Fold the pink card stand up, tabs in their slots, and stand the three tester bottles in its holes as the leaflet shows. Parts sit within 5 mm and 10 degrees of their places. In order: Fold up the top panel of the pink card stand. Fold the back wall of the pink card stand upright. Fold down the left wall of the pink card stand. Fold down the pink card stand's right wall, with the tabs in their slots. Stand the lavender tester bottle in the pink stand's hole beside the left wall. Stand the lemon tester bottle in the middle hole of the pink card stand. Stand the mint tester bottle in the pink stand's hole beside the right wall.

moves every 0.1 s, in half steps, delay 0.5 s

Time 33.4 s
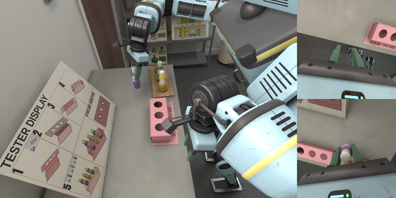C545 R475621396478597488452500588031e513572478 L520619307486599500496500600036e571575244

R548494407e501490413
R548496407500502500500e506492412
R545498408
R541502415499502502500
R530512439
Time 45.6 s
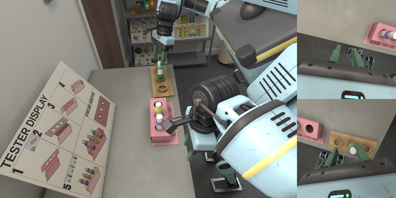C545 R502618425478596486449500586054e529572505 L520619307486599500496500600036e571576244

hold
hold
R500520500
R500542500
R502558501
R502564501
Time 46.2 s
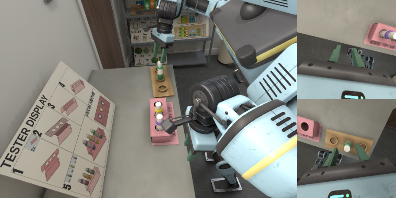C545 R503618429478597487449500586054e534573510 L520619307486599500496500600036e571576244

R502558501
R500544500e501516503
R500524500
R500508500
hold
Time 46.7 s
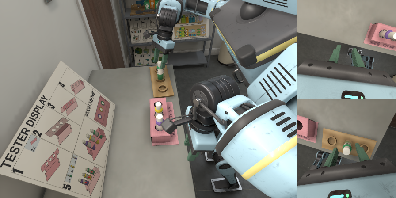C545 R503628428478597487449500586054e533577510 L520619307486599500496500600036e571576244

R500500500500500500470
hold
hold
hold
hold
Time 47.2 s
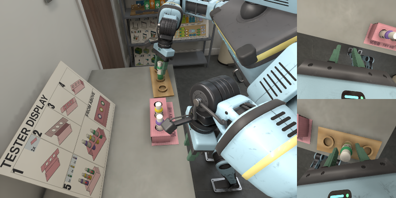C545 R503636429478597487449500586054e533581511 L520619307486599500496500600036e571575244

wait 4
R500500500500500500492
hold
hold
R500480500
R499456497
R498444487
R498446471
R495460440500502500500e454468444
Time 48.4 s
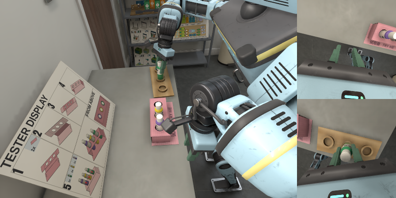C545 R503636429478597487449500586031e533581511 L520619307486599500496500600036e571575244

R491476410500504500500e434472417
R490486391500504500500e431480399
R489490388500504500500e439482397
R491490389499504502500
R491490389499504502500
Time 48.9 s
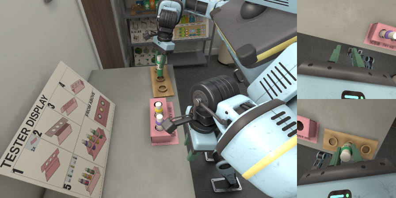C545 R503625426478597487449500586031e531576508 L520619307486599500496500600036e571575244

R490490391499504502500
R491494398500504500500e477488398
R493510423
R497524452499502502500
R497520480
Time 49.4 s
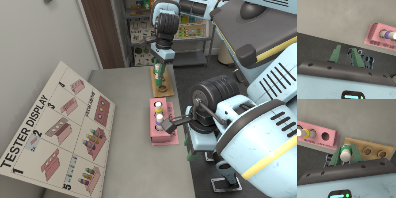C545 R500621398478597488452500588031e515570481 L520619307486599499496500600036e571576244

R498506495
hold
hold
hold
R500508500
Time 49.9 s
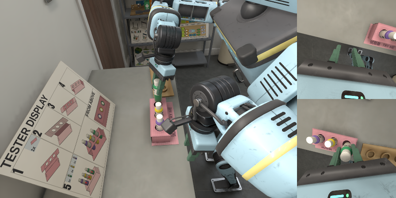C545 R499622375477597489455500589031e509570458 L520619307486599500496500600036e571575244

R500516500
R500524500
R499532502
R499544502
R500550500
R500540500
